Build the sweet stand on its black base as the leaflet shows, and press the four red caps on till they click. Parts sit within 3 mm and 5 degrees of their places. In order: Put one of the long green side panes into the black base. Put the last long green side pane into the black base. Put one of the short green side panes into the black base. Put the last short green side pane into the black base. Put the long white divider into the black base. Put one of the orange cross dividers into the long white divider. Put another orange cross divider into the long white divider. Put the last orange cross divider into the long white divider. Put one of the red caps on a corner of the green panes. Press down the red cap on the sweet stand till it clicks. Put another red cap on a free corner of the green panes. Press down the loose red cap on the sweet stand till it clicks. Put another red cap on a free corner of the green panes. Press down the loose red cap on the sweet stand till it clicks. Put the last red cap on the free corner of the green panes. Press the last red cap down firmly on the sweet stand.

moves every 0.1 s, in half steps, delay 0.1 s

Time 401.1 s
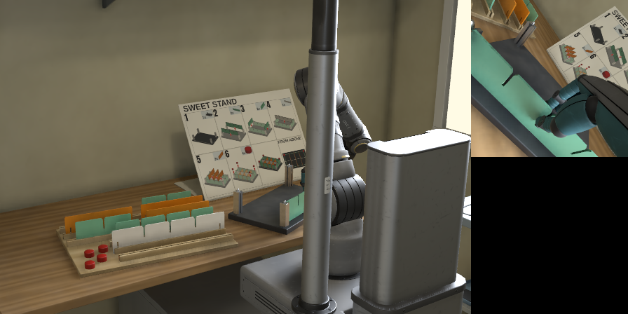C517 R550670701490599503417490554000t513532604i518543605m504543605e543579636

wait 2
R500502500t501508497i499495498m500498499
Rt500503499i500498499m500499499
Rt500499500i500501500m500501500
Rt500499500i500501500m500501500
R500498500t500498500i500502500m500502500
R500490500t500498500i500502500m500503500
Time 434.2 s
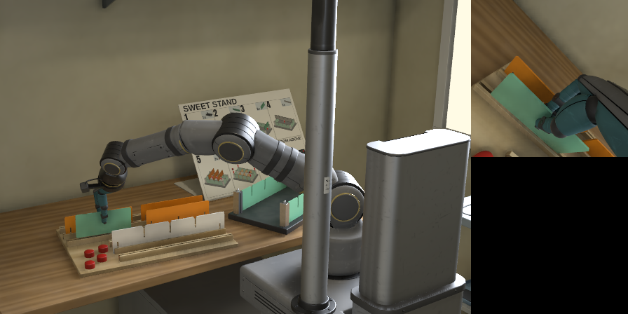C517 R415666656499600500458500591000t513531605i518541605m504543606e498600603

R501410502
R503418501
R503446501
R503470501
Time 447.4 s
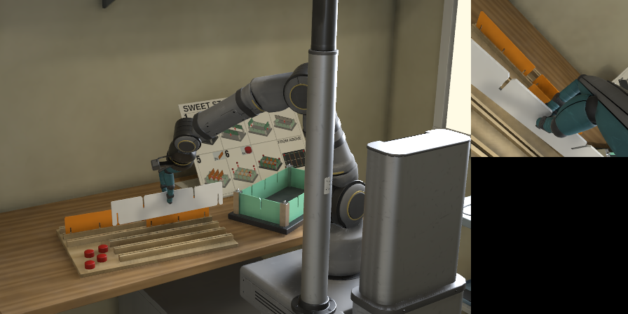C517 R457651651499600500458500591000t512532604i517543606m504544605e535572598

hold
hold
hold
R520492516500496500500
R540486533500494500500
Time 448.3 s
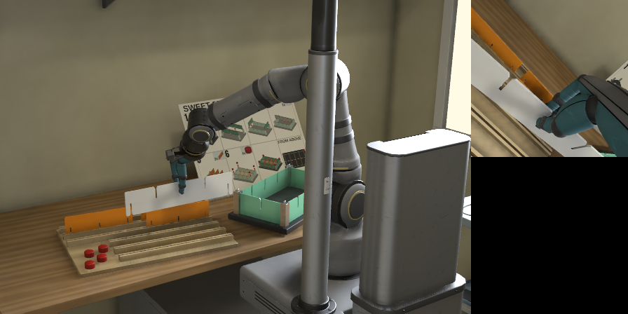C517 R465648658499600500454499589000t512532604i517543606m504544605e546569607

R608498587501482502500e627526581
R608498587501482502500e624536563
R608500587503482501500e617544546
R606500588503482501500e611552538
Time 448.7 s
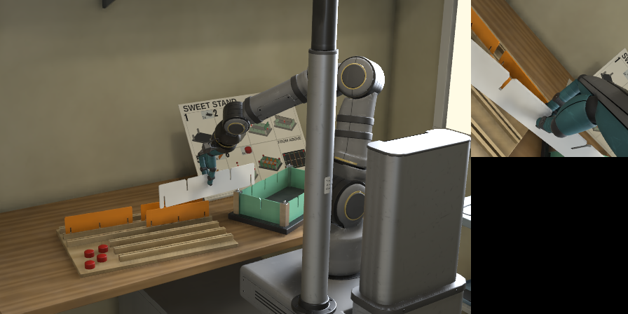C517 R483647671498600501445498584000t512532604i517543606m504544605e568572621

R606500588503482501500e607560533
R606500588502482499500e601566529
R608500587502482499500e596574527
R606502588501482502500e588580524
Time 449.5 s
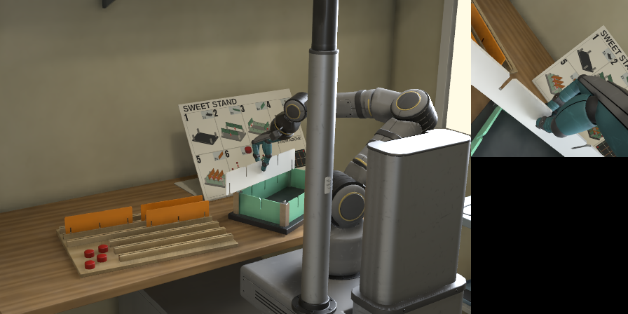C517 R518647699496600502429495571000t512532604i517542606m504544605e600595630

R583524567502486499500
R559528547
R533522527500494500500i499496498
hold
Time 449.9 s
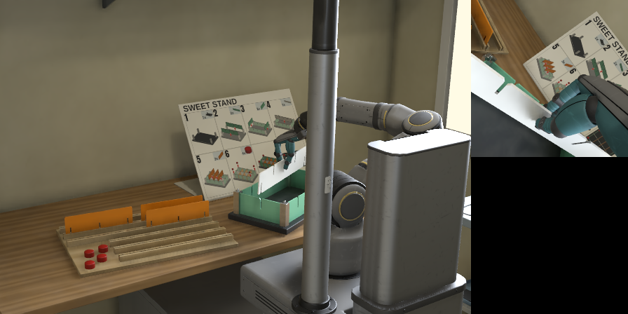C517 R533651710495600503424494565000t512531605i518541605m504544604e606607634

hold
hold
R498500501
hold
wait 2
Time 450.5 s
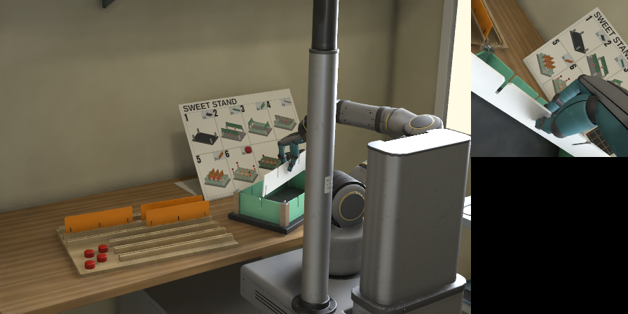C517 R534652712494600503423494564000t512531605i518541605m504544604e607609634

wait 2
R496498502496510495500
R494498502493518490500
R494498500493518490500
hold
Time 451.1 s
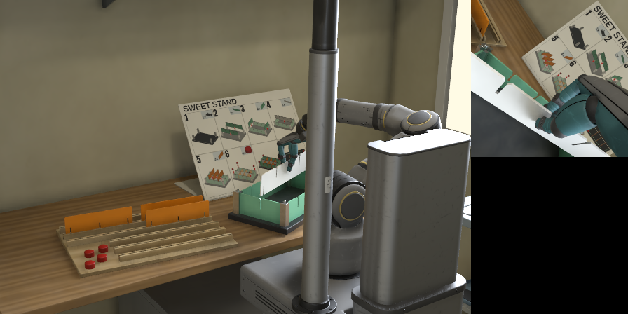C517 R534652712498600501427498568000t512531605i518541605m504544604e605606634

R498498501
hold
hold
R501504502
R501510502
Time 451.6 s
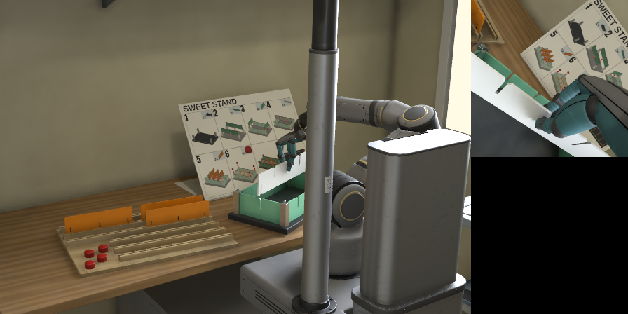C517 R534652712499600500429500570000t512531605i518541605m504544604e603603634

R501518502498500501500
R499524503
R498528501
R498532501
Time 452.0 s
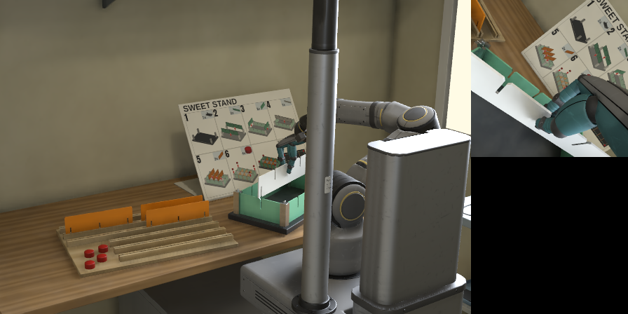C517 R534655712499600499429500570000t512531605i518541605m504544604e603604635

R500532500
R500528500
hold
hold
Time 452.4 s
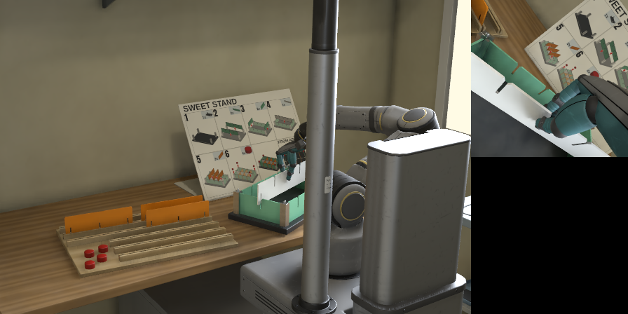C517 R534660712499600499429500570000t512531605i518541605m504544604e604605636

R498502501
hold
hold
hold
R501504502
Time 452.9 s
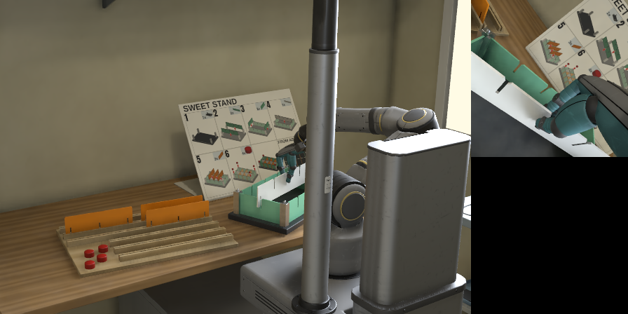C517 R534661712499600499429500570000t512531604i518541605m504544604e604605636

R501508502502498499500
R500514500
R500518500
R500522500500500500500
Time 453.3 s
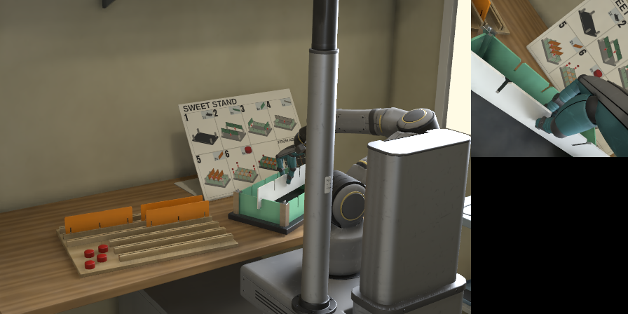C517 R534662712499600500428500570000t512531604i518541605m504544604e604606636

R500524500e504514505
R500526500
R500530500
R500526500
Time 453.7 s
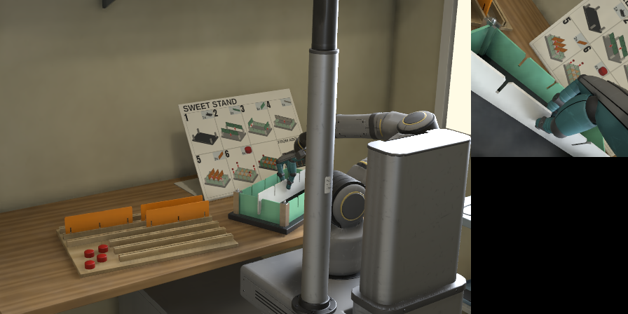C517 R534666712499600499428500570000t512531604i518541605m504544604e604607636

R498522501
hold
hold
hold
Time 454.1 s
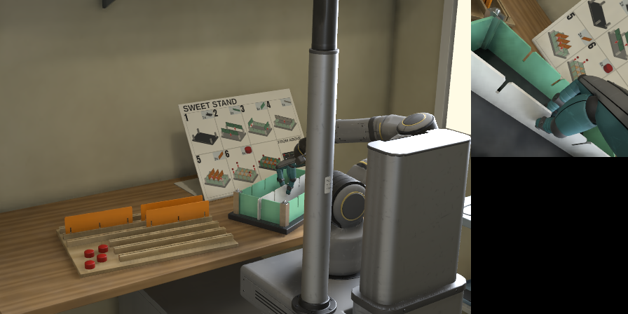C517 R534670712499600499428500570000t512531604i518541605m504544604e604608637

R500500500
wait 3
Rt502510497i500497499
R500502500t501503499i500499500m500499500
Rt500499500i500501500m500501500
Rt500498500m500501500
R498498501t500498500i500502501m500502500
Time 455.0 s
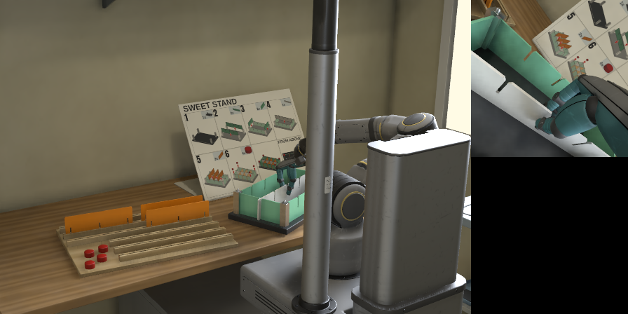C517 R534670712499600500428500570001t512530605i518543606m504545605e604608637

R498490501t500498500m500503500
R498472501t500495500i499507500m500506500
R497454499t500490500i499514500m500511500
R488436488500502500500t501491500i500514500m500510500
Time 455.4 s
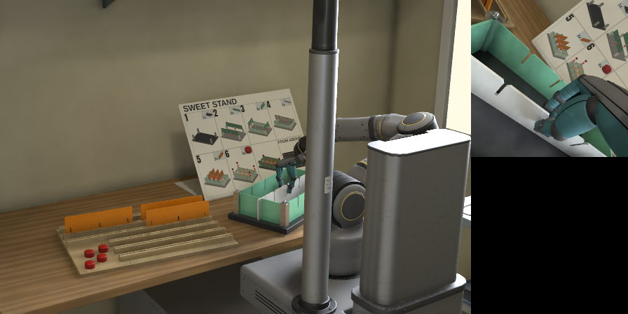C517 R534668712499600499428500570009t512526605i518547606m504550605e604608637

R472426470500504500500t501495500i500510500
R448434444500508500500m500503501
R424452422500512500500e469430468
R405472410500516500500i500500499e453422470
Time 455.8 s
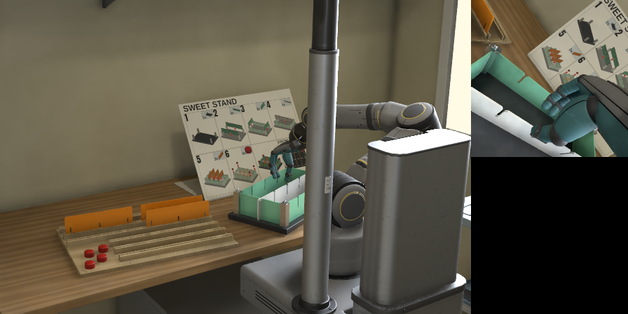C517 R527656705499600500431500573026t513520605i517559606m504559605e601599632

R393486406500516500500e435418475
R386494409500516500500e418416480
R382498415498516501500e400416484
R376500422498518501500e385422485
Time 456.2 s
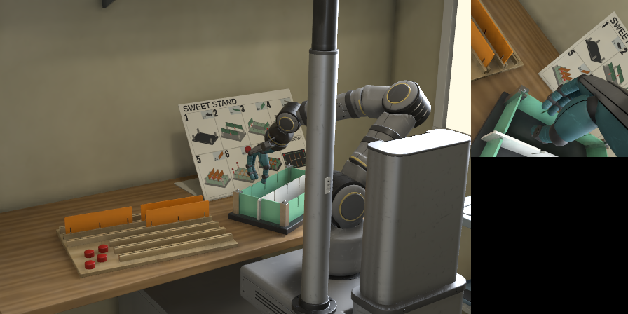C517 R511654692500600500437499578026t513520605i517559605m504559606e593588629

R373500430498518501500e371430487
R368502439500518500500e361442485
R365502446500518500500e358458488
R362500456501518502500e373484512
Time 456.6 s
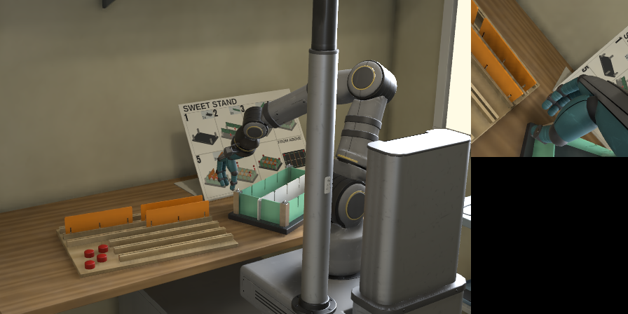C517 R490654681500600499446501584026t513520605i517559605m504559606e573576628

R362500465501516502500e391508540
R363508473501516502500e397530565
R365520479501514502500
R390534486502512499500e408554569
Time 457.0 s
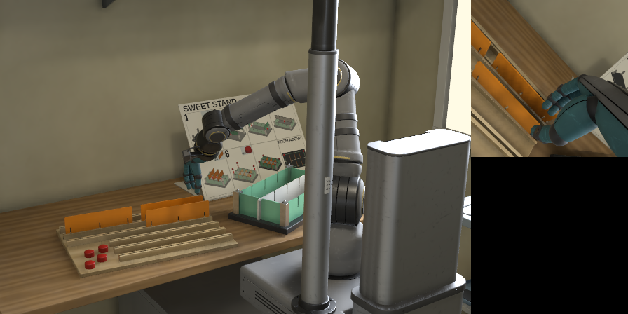C517 R468655676500600499454501589026t513520605i517559605m504559606e554576633

R420542490502508499500e430552560
R457534496e459538541
hold
R496508500
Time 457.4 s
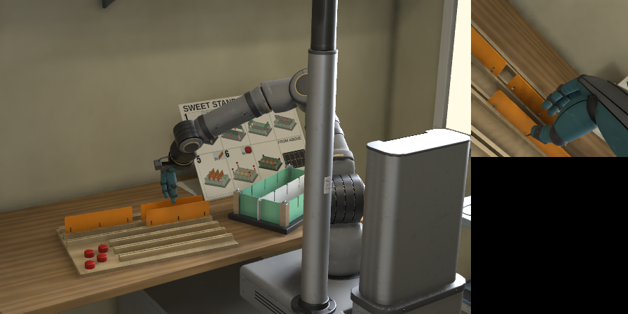C517 R455661675500600500458500591026t513520605i517559605m504559606e542584643

hold
R500500500
hold
hold
hold
R503498501
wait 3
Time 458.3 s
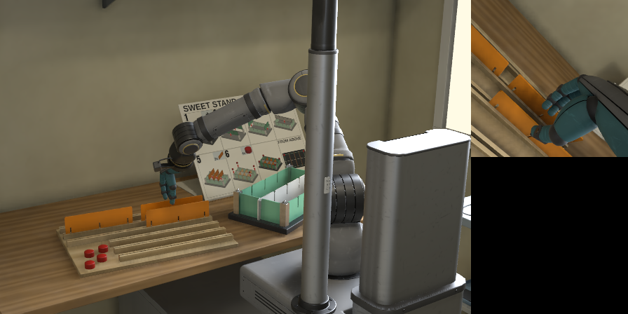C517 R455661675500600500458500591026t513520605i517559605m504559606e541584644

R503526503t500506500i500496501m500494500e500518520
R502550504e494530531
R502562504i500495500m500494500e491534534
R501556502t500505500i500493500m500494500e491532530
R502536499t500504500i500493500m500494500e494524522
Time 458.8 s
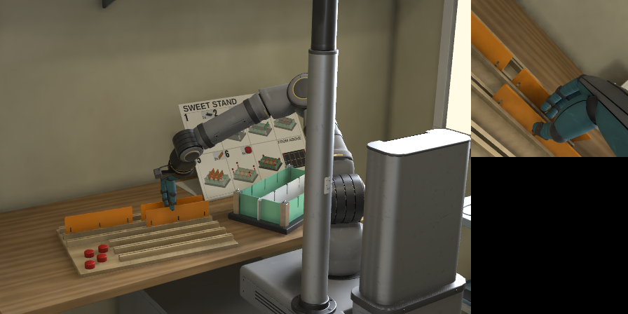C517 R455667675500600500458500591016t513525605i517555606m504553606e540588648

Rt500505500i500494500m500494500e498514512
R500506500t500505500i500493500m500494500
Rt500505500i500493500m500494500
Rt500505500i500494499m500496499
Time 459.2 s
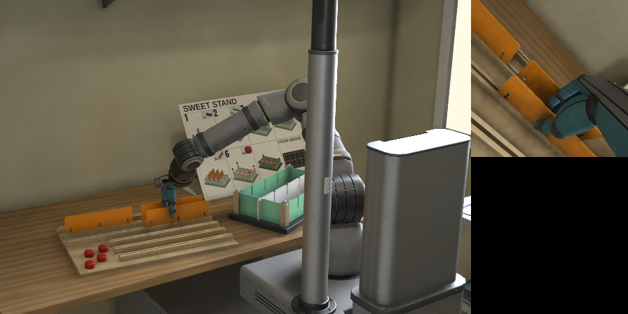C517 R455672675500600500458500591004t513530605i518548606m504546606e540591651

Rt500502499m500498499
Rt500507497i500495498m500498498
Rt501511496i499493497m500496498
Rt501512496i499492497m500496498
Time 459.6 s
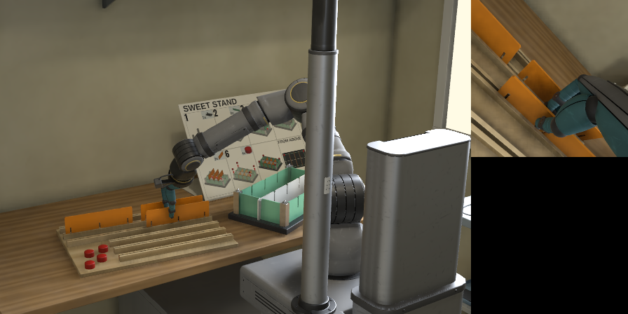C517 R455672675500600500458500591000t513532604i518543606m503544606e540591651

hold
hold
hold
R503492501
R503482501e508500503
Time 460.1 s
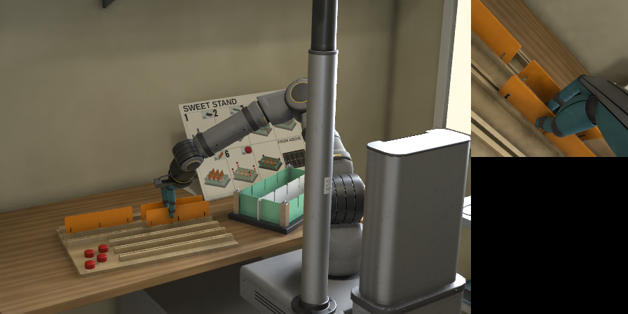C517 R455672675500600500458500591000t513532604i517543606m503544606e540591651

R503464501
R501446502
R501424502
R500410500
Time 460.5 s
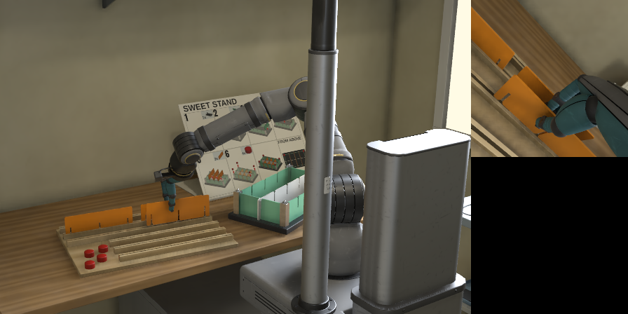C517 R455666675500600500458500591000t513532604i517543606m503544606e542590650

R500410500
R502420499
R500446500
R503470501
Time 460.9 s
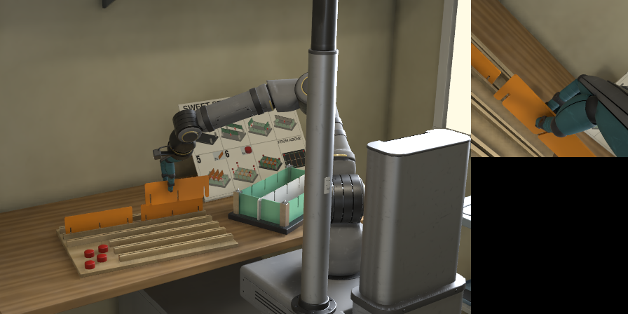C517 R455652675500600500458500591000t513532604i517543606m503544606e545586647

R501488502
hold
hold
hold
R525494498500502500500
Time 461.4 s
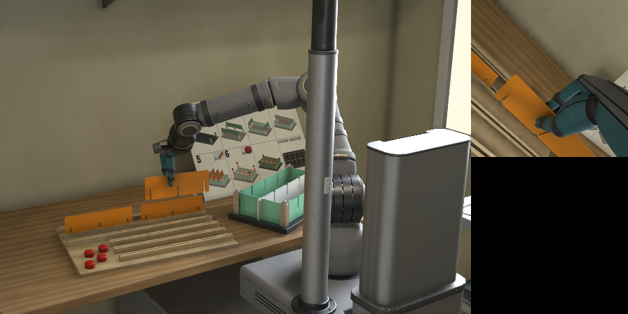C517 R455650675500600500458500591000t513532604i517543606m503544606e545585646

R555488496500506500500
R594486495500510500500
R620488495500512500500e596464451
R634494500500516500500e609472450
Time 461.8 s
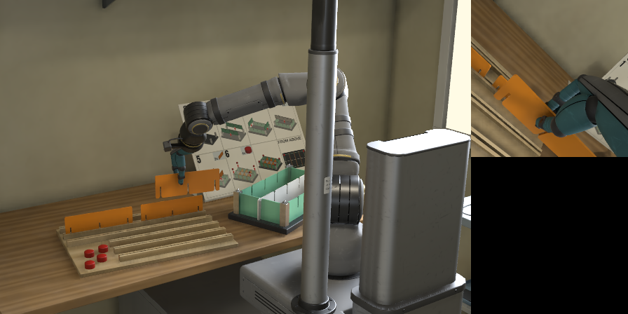C517 R464648674499600500461500592000t513532604i517543606m503544606e551582643

R642496507500520500500e614488456
R644498517499524498500e615504464
R642498529501526497500e610516469
R639498541501530497500e602522470
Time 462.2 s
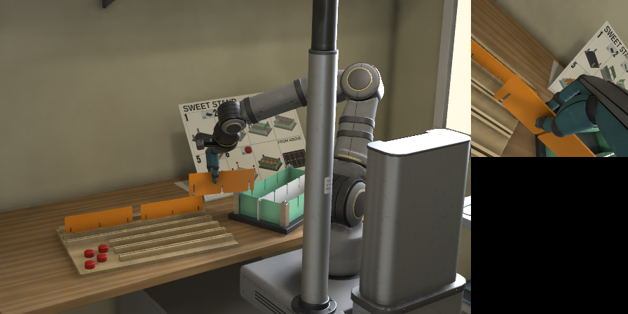C517 R487647675499600501471499596000t513532604i517543606m503544606e569579635

R635498552502534499500e589524469
R629500565502540499500e569520469
R621500577502544499500e548514471
R612500590501546497500e526506478
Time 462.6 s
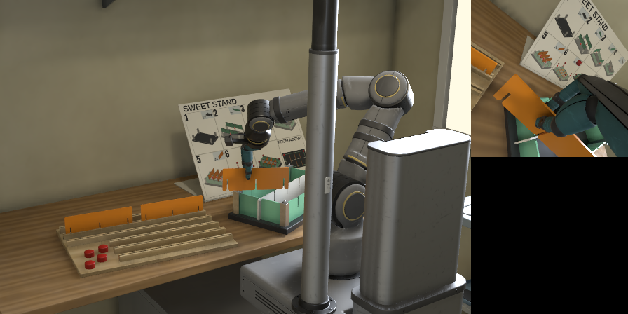C517 R509647683499600502490498600000t513532604i517543606m503544606e585583630

R602500598501548497500e504498490
R593500606501548497500e486492504
R583500610504550498500e471490519
R572502615504550498500e461496536
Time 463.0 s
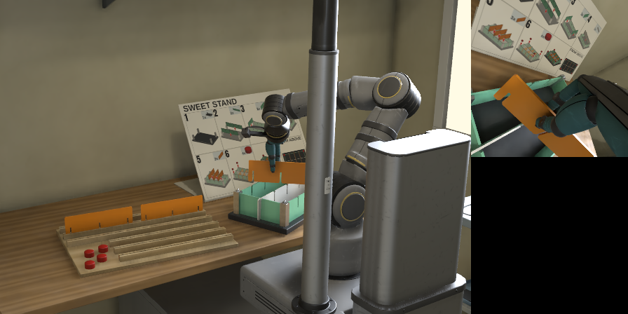C517 R525647698501600502517498599000t513532604i517543606m503544606e587583628

R562506617504550498500e457506553
R553510621503550497500e453520570
R546514620503548497500e455534580
R534522601503540497500
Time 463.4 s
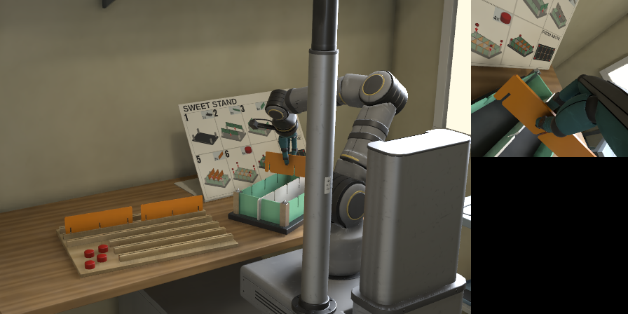C517 R536649717502600502543497590000t513532604i517543606m503544606e581584636

R523526575503530497500
R512522545504518498500
hold
hold
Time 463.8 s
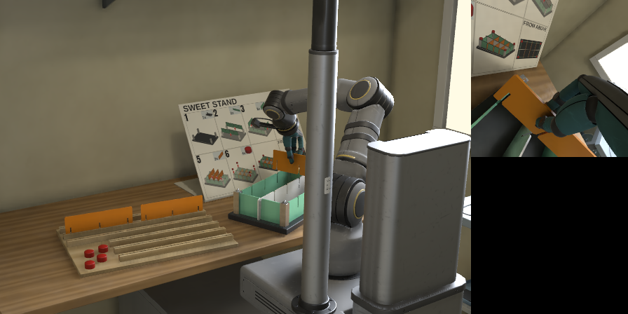C517 R540652729503600503558496582000t513532604i517543606m503544606e576590646

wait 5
R498498501
hold
hold
hold
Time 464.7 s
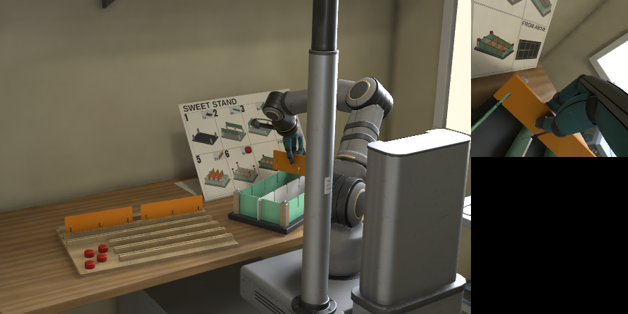C517 R540652729503600503558495581000t513532604i517543606m503544606e576590647

R501502502496500502500
R503506503494500502500
R503514503494500502500
R503522501
R500528500
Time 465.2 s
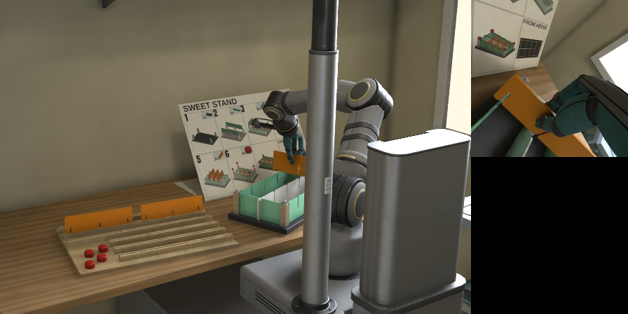C517 R540653729502600501558498581000t513532604i517543606m503544606e576591647

R500532500
R500532500
R500528500
R500518500
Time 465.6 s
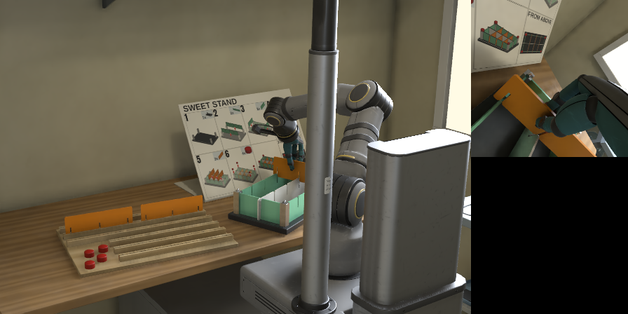C517 R541658729502600501558498581000t513532604i517543606m503544606e577592649

hold
hold
hold
hold
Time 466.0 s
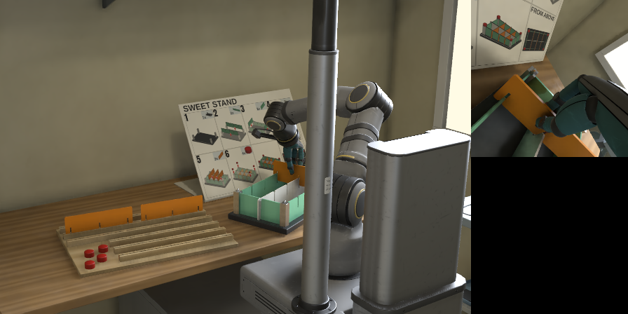C517 R541661729502600501558498581000t513532604i517543606m503544606e577593649

R500502500
R500506500
R500512500
R500516500
R500520500
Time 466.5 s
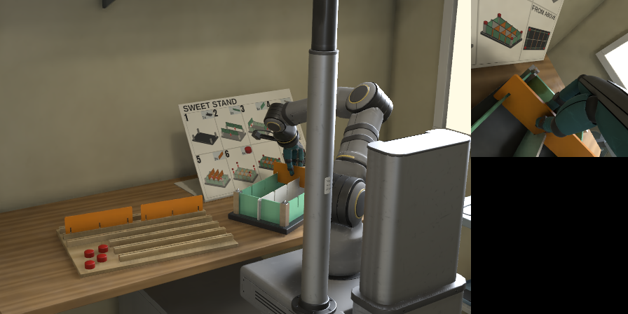C517 R541662729502600501558498581000t513532604i517543606m503544606e577593650

R500524500
R500528500
R500530500
R500528500
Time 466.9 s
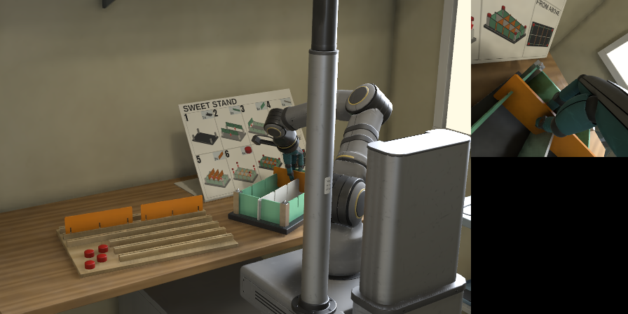C517 R541666729502600501558498581000t513532604i517543606m503544606e577594651

R500522500
hold
hold
hold
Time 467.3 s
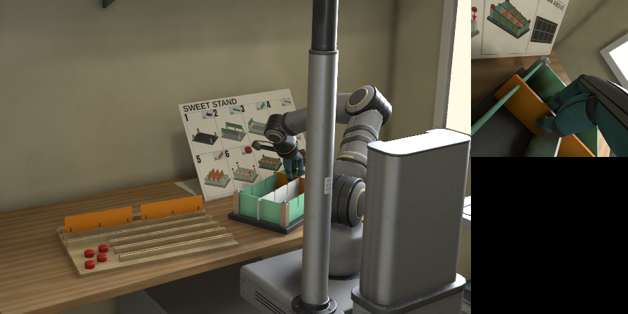C517 R541669729502600501558498581000t513532604i517543606m503544606e577596652

hold
R500502500t500509497i500494498m501497499
Rt500503499i500498499m500499499
Rt500499500i500501500m500501500
Rt500499500
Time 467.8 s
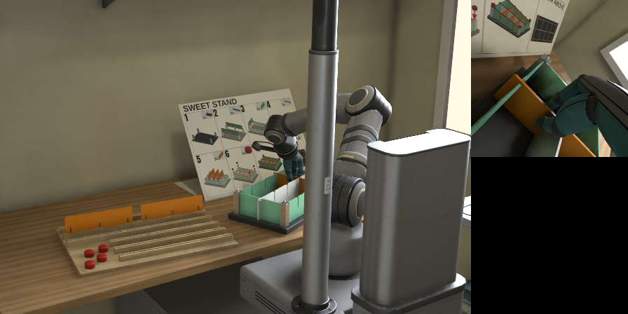C517 R541670729502600501558498581000t513532605i518544606m503544606e577596652

R500496500t500498500i500502500m500502500
R500490500t500498500i500502500m500503500
R500472500t500494500i499508500m500507500
R499454498t500490500i500514500m500511500
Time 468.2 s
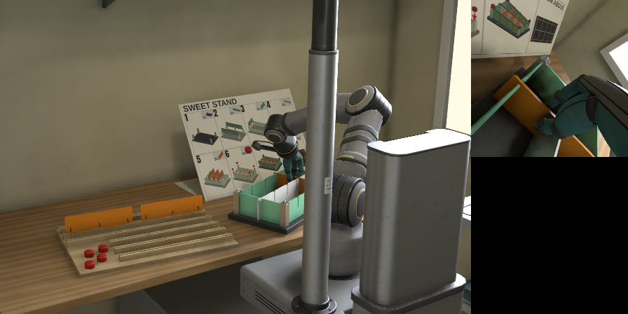C517 R541669729502600501558498581004t513529605i518546606m503547606e577596652

R492438482500496500500t500491500m500511500
R483430459500490500500
R467440427500480500500t500498500
R453454403500474500500
